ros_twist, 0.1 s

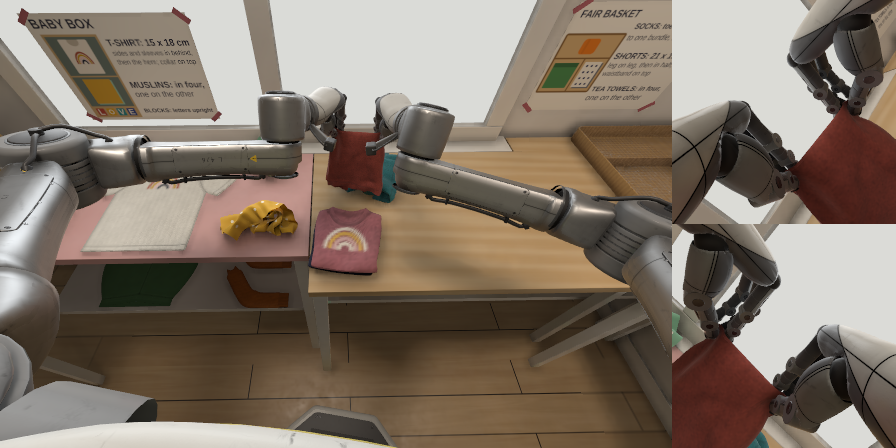R 747 -7 1065, 46 6 -89, 83 33 45, 0, tips 17 39 134, 26 55 136, 7 56 138, -11 52 132. L 747 105 1066, 46 -6 -89, -82 36 -45, 0, tips 17 -39 134, 26 -54 136, 8 -56 138, -11 -51 132. Base. Head 9 52. Camera 132 12 1485, 61 9 -79, 15 -99 0

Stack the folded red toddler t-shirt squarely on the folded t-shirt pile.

right_twist: {linear: {x: -0.019, y: 0.009, z: -0.082}, angular: {x: 0.00, y: 0.00, z: 0.00}}
right_gripper: {position: 0.000}
right_thumb: {thumb_x: 0.000, thumb_y: 0.000, thumb_z: 0.000}
right_index: {index_x: 0.000, index_y: 0.000, index_z: 0.000}
right_middle: {middle_x: 0.000, middle_y: 0.000, middle_z: 0.000}
right_ring: {ring_x: 0.000, ring_y: 0.000, ring_z: 0.000}
left_twist: {linear: {x: -0.034, y: 0.002, z: -0.077}, angular: {x: 0.00, y: 0.00, z: 0.00}}
left_gripper: {position: 0.000}
left_thumb: {thumb_x: 0.000, thumb_y: 0.000, thumb_z: 0.000}
left_index: {index_x: 0.000, index_y: 0.000, index_z: 0.000}
left_middle: {middle_x: 0.000, middle_y: 0.000, middle_z: 0.000}
left_ring: {ring_x: 0.000, ring_y: 0.000, ring_z: 0.000}
cmd_vel: {linear: {x: 0.000, y: 0.000}, angular: {z: 0.00}}
head: {pan: 0.00, tilt: 0.00}
